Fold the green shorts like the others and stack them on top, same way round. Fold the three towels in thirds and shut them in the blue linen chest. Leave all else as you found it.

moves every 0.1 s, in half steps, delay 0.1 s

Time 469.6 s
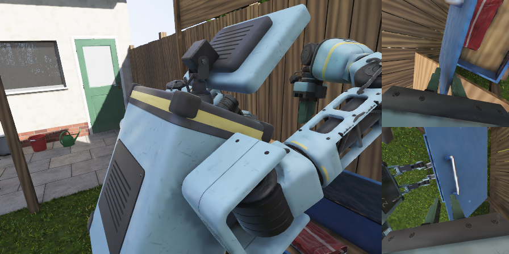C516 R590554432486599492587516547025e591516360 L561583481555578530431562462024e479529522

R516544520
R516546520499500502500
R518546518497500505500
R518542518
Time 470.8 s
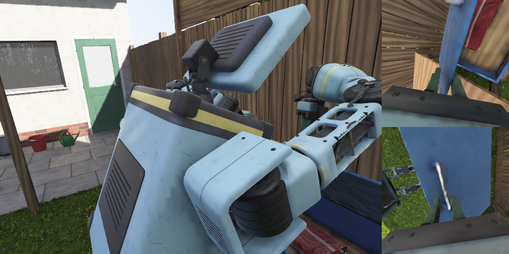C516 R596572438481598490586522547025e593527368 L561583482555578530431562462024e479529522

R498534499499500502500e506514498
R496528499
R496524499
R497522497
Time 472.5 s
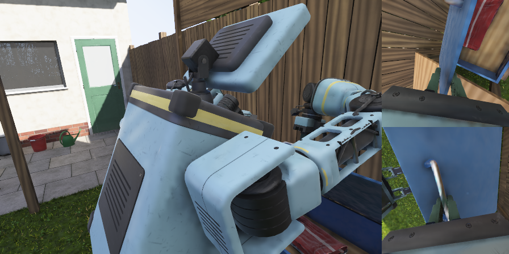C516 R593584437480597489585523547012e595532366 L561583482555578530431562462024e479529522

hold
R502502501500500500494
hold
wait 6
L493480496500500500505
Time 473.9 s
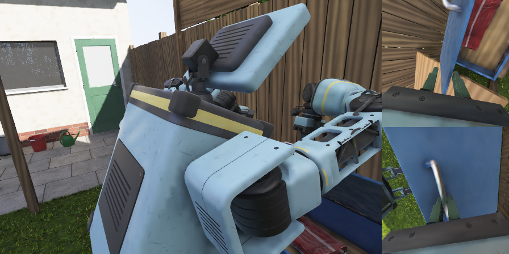C516 R593584437480597489585523547012e595532366 L558578480555578530432562462035e477526521

L476478490499500502505
L470488497492496509500
L462494505486492517505
L453496518483490520500
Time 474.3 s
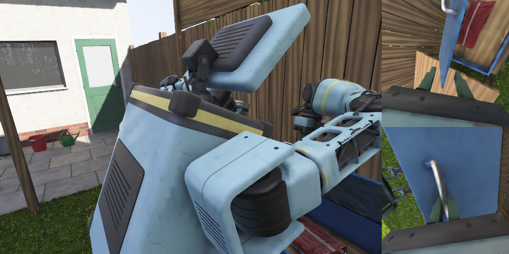C516 R593584437480597489585523547012e595532366 L551571478552581529430559460045e473524521

L446498529484490522505e444510508
L439500541484490522500e432520510
L434500553482490522505
L429500561483490520500
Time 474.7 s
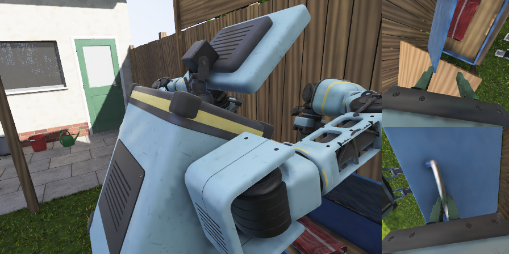C516 R593584437480597489585523547012e595532366 L541571482538590522426544450055e461527523

L430502561485490519500
L457500538491494513500
L487500512497498505500
hold
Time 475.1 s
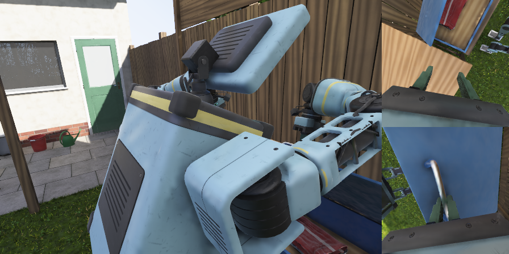C516 R593584437479597489585523547012e595532366 L525570495523596512425526439060e447535524

L502502501
hold
R500506500501500498500
R497510497503500495500
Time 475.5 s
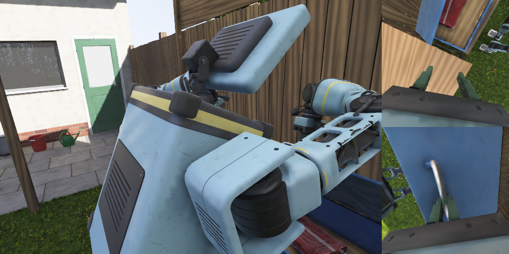C516 R593584437480597489585523547012e595532366 L525571495523597512425526439060e446535524

R492516494502500493500
R487522491504500493500
R482530489504500493500
R477536486504500493500
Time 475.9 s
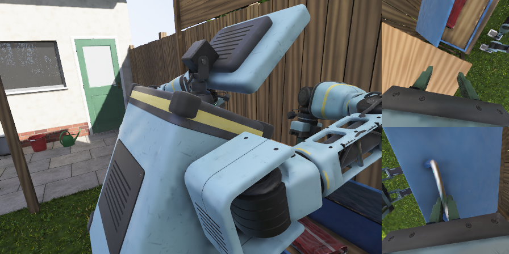C516 R589587435484598492587518547012e597532362 L525571495523596513425526439060e447535524

R472544483503500491500
R470548482505500490500
R470552482505500490500
R472554483505500490500
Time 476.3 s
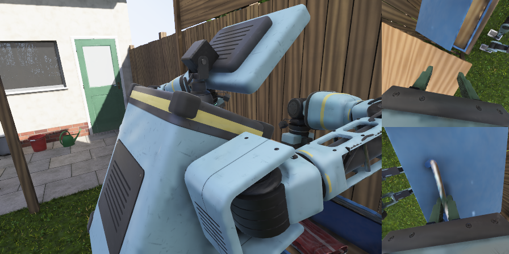C516 R583595431491599495587511547012e599534357 L525571495523596513425526439060e447535524

R475554485505500490500
R477554486505500488500
R480558487505500488500
R480558487505500490500
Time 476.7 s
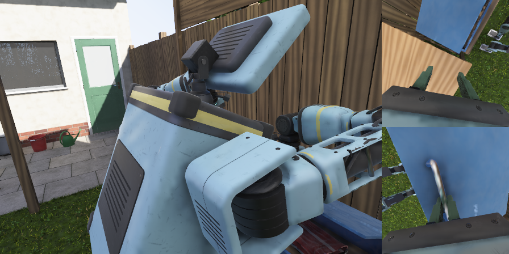C516 R575606427499600499588502548012e600537355 L525571495523596513425526439060e447535524

R484558490505500490500
R487560491505500490500
R489558493505500488500
R492558494505500488500
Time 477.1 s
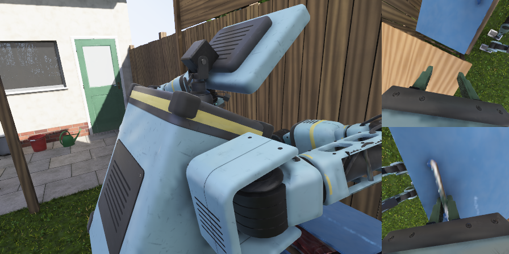C516 R569619424506600503588493548012e601542356 L525570495523596513425526439060e447535524

R494556495505500490500
R497552497505500490500
R501544498505500490500
R504540499504500493500
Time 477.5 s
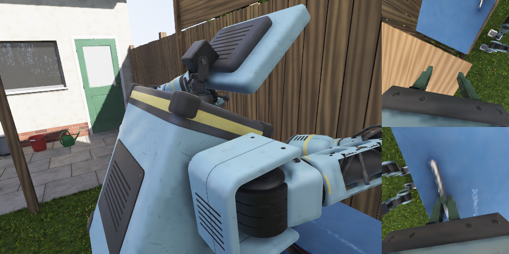C516 R565632422514599508587484547012e601548359 L525570495523596513425526439060e447535524

R504534501504500493500
R507530502504500493500
R507524502
R509522502501500496500
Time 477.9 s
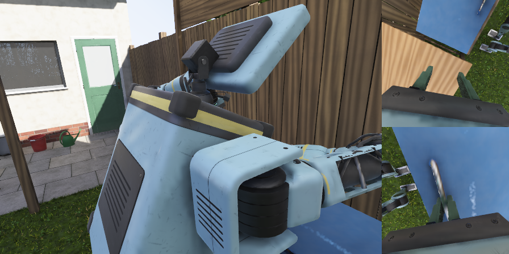C516 R564640421518598510586479547012e600554361 L525570495523596513425526439060e447535524

R509516503503500495500
R509512503
hold
hold
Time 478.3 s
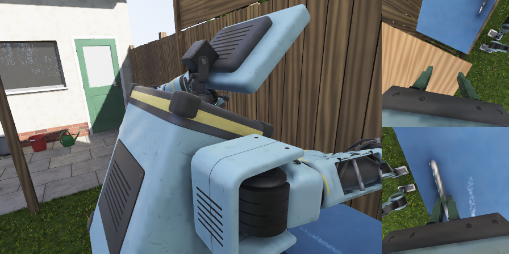C516 R563643421520597511585477547012e600557362 L525570495523596513425526439060e447535524

R512498505
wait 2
R512500505
R512504505
R512504505501502496500
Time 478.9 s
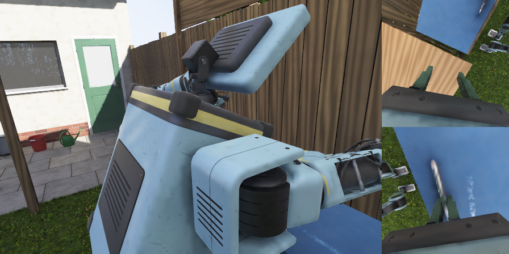C516 R563644421519597511585478547012e600557362 L525571495523596513425526439060e447535524

R512504505
R512504505
R512504505
R512504505
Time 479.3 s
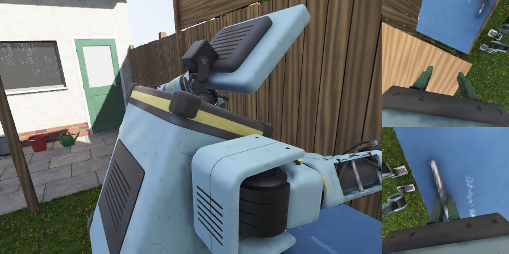C516 R563645421520597511585477547012e599558362 L525571495523596513425526439060e447535524

R512504505
R512508505
R512510505
R502502501500500500500
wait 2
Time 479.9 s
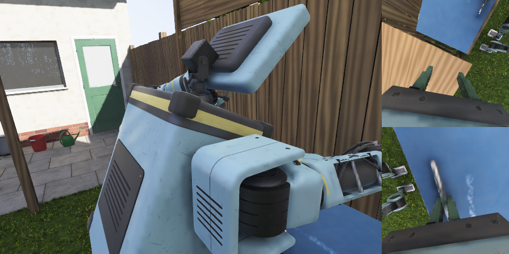C516 R563646421521597511585477547012e599559363 L525571495523596513425526439060e447535524

hold
hold
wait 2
R502504501
hold
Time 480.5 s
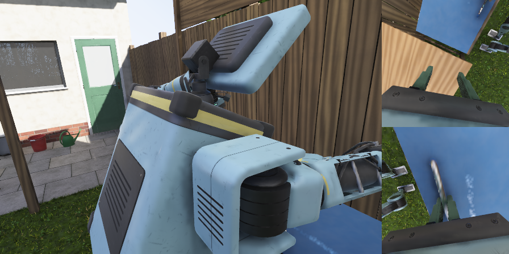C516 R563646421520597511585477547012e599559363 L526571495523597513425526439060e447535524

R502506501
R502508501
R502510501
R500500500
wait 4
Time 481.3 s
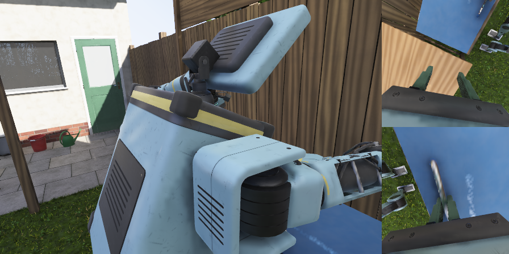C516 R563646421520597511585477547012e599559363 L526571496523597512425526439060e447535524

hold
R502500501500500500508
hold
R502500501500500500510
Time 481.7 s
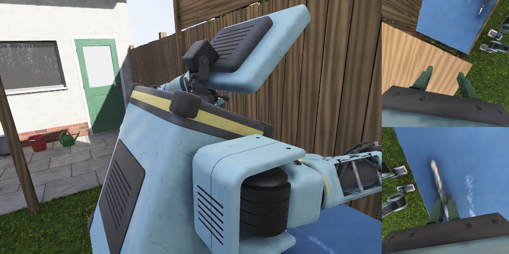C516 R563646421520597511585477547012e599559363 L526571495523597513425526439060e447535524

R502500501500500500508
R500500500500500500508
hold
hold
R500498500
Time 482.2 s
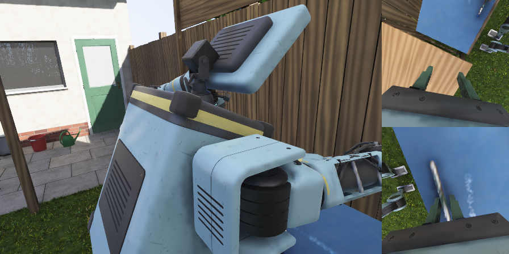C516 R563646421520597511585477547022e599559362 L526571495523597513425526439060e447535524

hold
R500500500
R498500499500500500504
R498492499
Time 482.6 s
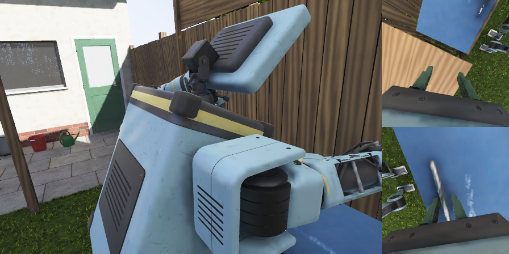C516 R563646421520597511585477547034e599559362 L526571495523597513425526439060e447535524

R495482497500500500503
R490470495
R488462495500500500503
R493456496
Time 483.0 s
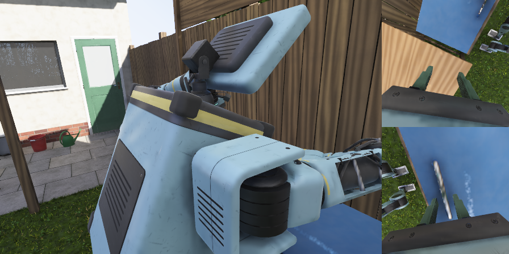C516 R561641420520597511585477547040e600557362 L526571495523597513425526439060e447535524

R494454495500500500504
R500454494501504502500
R503454491501506502503e504466484
R509452487501508502500e506462477
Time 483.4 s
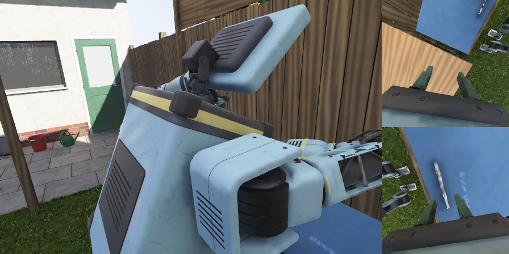C516 R561630419520597511586477545047e600551360 L526571495523597512425526439060e447535524

R515452481501508502503
R519450473501508502500
R524446468501508502504
R528444462501506502500
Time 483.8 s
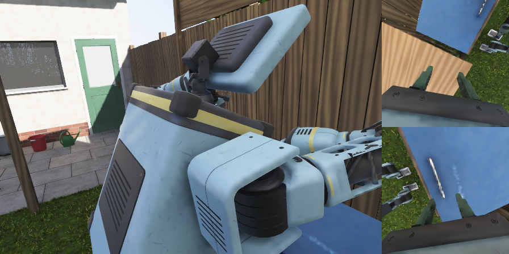C516 R565619414520597511589478540054e602543353 L526571495523597512425526439060e447535524

R531442457501506502503
R537438456501508502500
R540436452501508502503e496462418
R543434449501508502500
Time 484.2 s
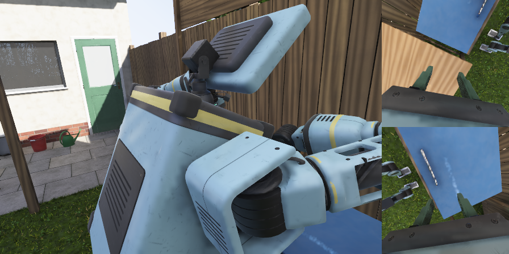C516 R572606404519598511591479534060e603536337 L526571495523597512425526439060e446535524

R540440452501506502500
R525466472
R508490491498502501500
R501500502
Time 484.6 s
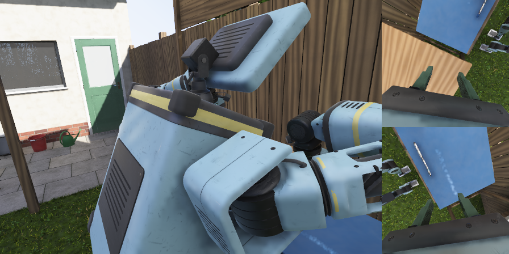C516 R579596396518598511593480531060e601531321 L526571495523597513425526439060e446535524

hold
R500500500
hold
R502500499
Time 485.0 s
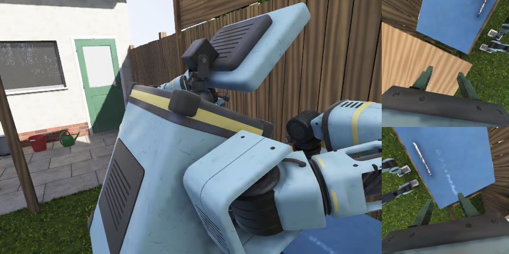C516 R579596396518598510593480531060e601530321 L526571495523597513425526439060e446535524

R502500499
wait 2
B499501500
B494504500
B484510500
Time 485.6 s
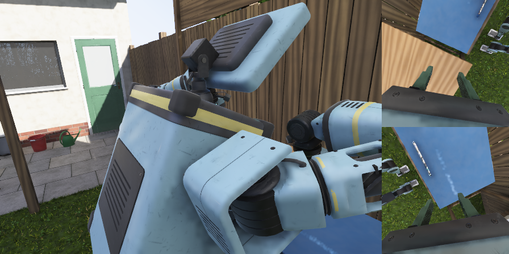C516 R579596396518598510593480531060e601531321 L526571495523597513425526439060e446535524

B473518499
B463525499
B456529499
B452531499
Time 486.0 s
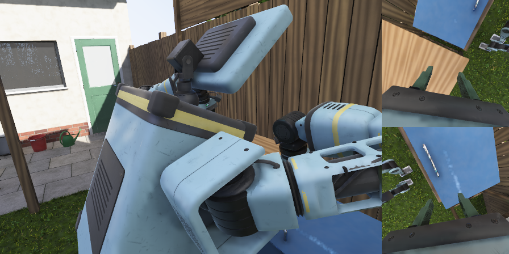C516 R567596397517598510593480531060e588531322 L513571496523597513425526439060e434535525

B451532499
B451532499
B454531499
B460527499
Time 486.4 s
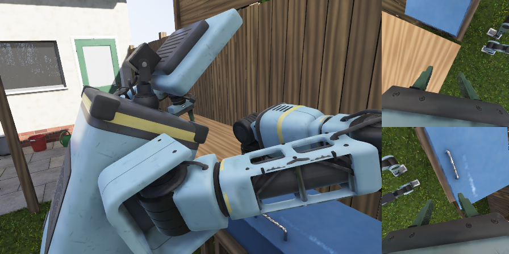C516 R544596399518598510593480530060e562531324 L490571498523597512425526440060e408535527

B468521499
B477515500
B488508500
B496503500
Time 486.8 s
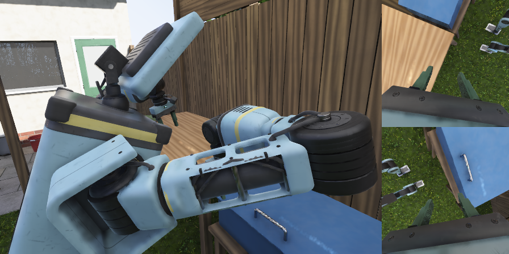C516 R522595401518598509593480530060e544530325 L469571500523596512425526440060e390535529

B500503500
B500507500
B499512500
B497517500
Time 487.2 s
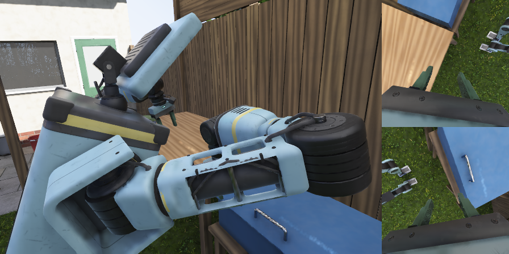C516 R521596401518598510593480530060e542531326 L468571501523597513424526440060e389535531

B496521500
B496524499
B496527499
B496529500
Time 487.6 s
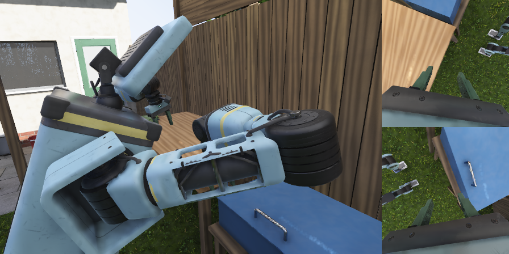C516 R515596409518598510593480530060e537531333 L463571508523597512424526440060e384535538

B496532500
B495534500
B495536500
B495537500
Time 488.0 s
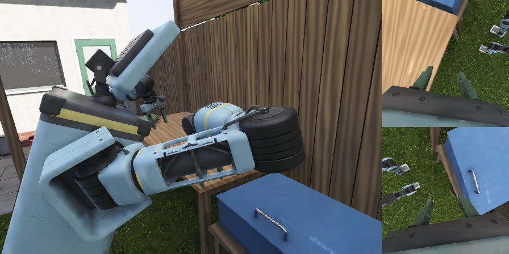C516 R507596420518598509593480530060e528531345 L454571520523597512424526440060e375535549

R500500500 B495537499
B495537499
B495536500
B495536500
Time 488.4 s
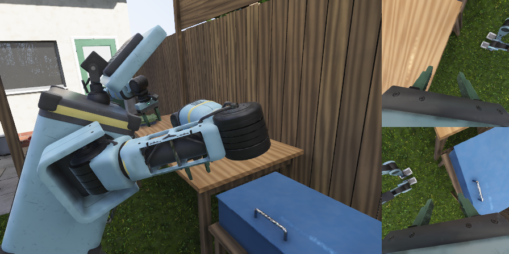C516 R497596433518598509593480530060e518531358 L445571533523597512424526440060e366535563

B495535500
B495532499
B496530499
B497528500
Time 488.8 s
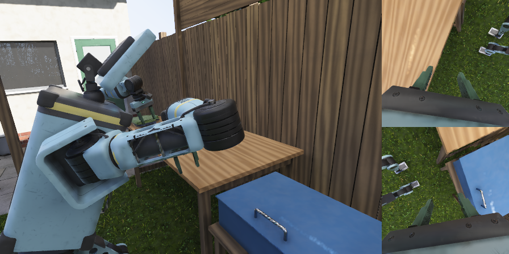C516 R489596445518598509593480530060e509531370 L436571545523597512424526440060e357535575

B497524500
B497521500
B497517500
B498513500
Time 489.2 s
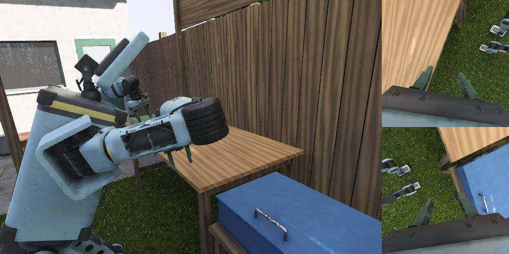C516 R482596455518598509593480530060e503531379 L429571555523597512424526440060e350535584

B499509500
B499505500
hold
hold
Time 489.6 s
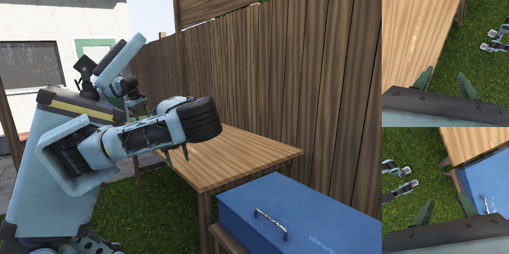C516 R479596459518598509593480530060e500531383 L427571559523597512424526440060e348535588

hold
hold
hold
hold
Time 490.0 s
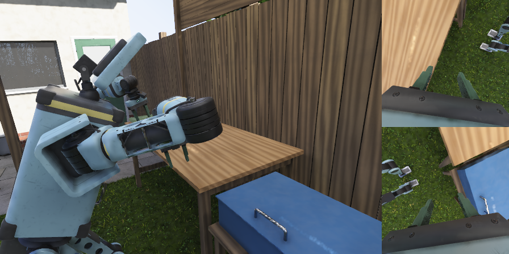C516 R479596458518598509593480530060e500531383 L427571558523597512424526440060e348535588

hold
hold
hold
hold
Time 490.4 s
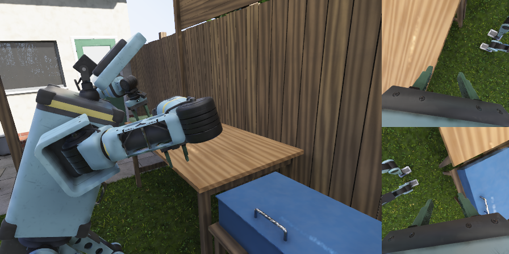C516 R479596458518598509593480530060e500531383 L427571558523597512424526440060e348535588

hold
hold
hold
hold
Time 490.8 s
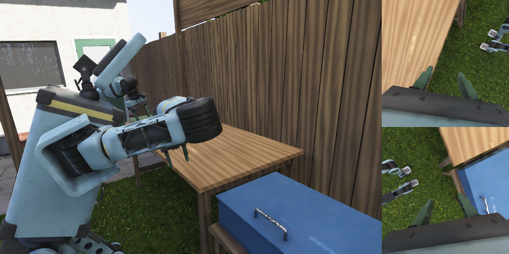C516 R479596458518598509593480530060e500531383 L427571558523597512424526440060e348535588

done
